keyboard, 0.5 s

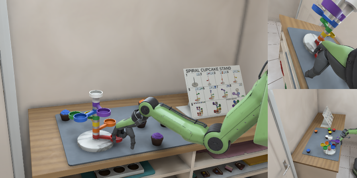R -16 621 1027, 0 100 0, -87 0 49, 51, tips 15 2 124, 15 92 125, 6 44 74, -10 40 66. Base. Camera 671, 2 34 94, 100 -5 0

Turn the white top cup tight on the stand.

> a4 r35 i3 q1 j4 index 1 -1 0
